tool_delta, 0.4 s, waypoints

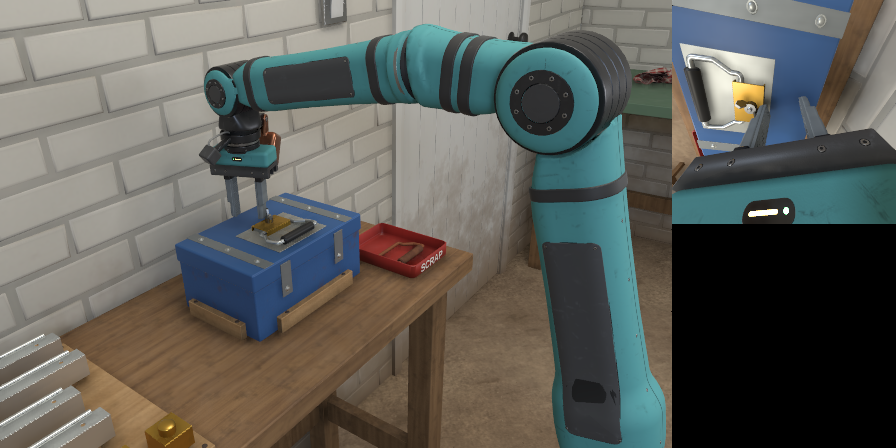R -178 446 1015, 0 100 0, -96 0 28, 42. Camera 603, -2 43 90, 100 4 0

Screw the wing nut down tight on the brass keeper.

R490470499500500500501
